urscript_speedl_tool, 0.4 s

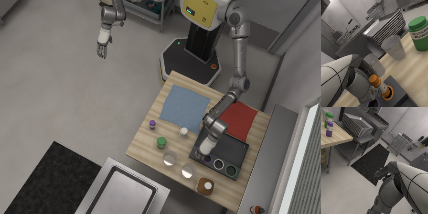R -283 1367 934, 0 100 0, -38 0 -92, 104, tips 9 -10 133, 25 112 135, 6 113 135, -11 113 131. L 302 1478 290, -1 99 -11, 59 9 80, 18, tips 16 -32 134, 25 -69 136, 7 -62 135, -11 -61 131. Base. Camera 1578, 4 93 37, 100 -4 0

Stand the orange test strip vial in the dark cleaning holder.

speedl(in_tool([0.000, 0.000, 0.000, 0.00, 0.00, 0.00]), a=5) # right
rq_move(0) # right
set_thumb([0.000, 0.000, 0.000]) # right
set_index([0.000, 0.000, 0.000]) # right
set_middle([0.000, 0.000, 0.000]) # right
set_ring([0.000, 0.000, 0.000]) # right
speedl(in_tool([0.003, 0.004, 0.034, 0.00, 0.00, 0.00]), a=5) # left
rq_move(249) # left
set_thumb([-0.003, 0.000, 0.000]) # left
set_index([0.002, -0.002, 0.001]) # left
set_middle([0.000, 0.000, 0.000]) # left
set_ring([0.000, 0.000, 0.000]) # left
set_base([0.000, 0.000, 0.000])
